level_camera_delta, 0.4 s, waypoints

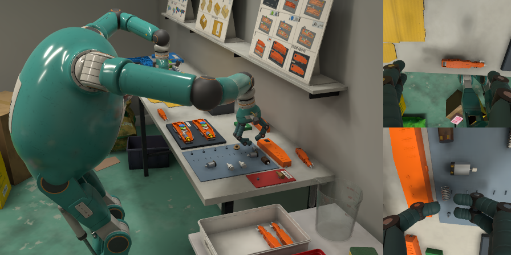R 213 625 1317, 19 98 5, -94 20 -28, 18, tips 0 -18 130, 12 17 131, -12 17 131. L -137 555 1726, -1 100 0, 30 0 -95, 126, tips 0 75 145, 12 -74 147, -12 -74 147. Base. Camera 661, -1 39 92, 100 2 0

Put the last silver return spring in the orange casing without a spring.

R508502497500500498501t500500500i500500500m500500500 L500500500
